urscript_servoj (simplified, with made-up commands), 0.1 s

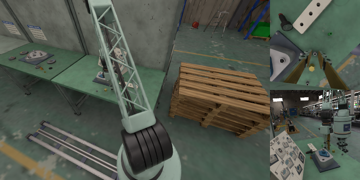R joints 46 55 106 0 20 -81, 555 -541 28, 0 0 -100, -58 81 0, 31. Torso joints 228. Base. Camera 11 136 859, 27 -64 -72, -92 -38 0
servoj([0.7995, 0.9564, 1.8456, -0.0045, 0.3446, -1.4176])
rq_move(210)
set_torso([0.228])
set_base([0.000, 0.000, 0.0000])

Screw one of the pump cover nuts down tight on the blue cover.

servoj([0.7980, 0.9536, 1.8522, -0.0147, 0.3330, -1.4064])
rq_move(255)
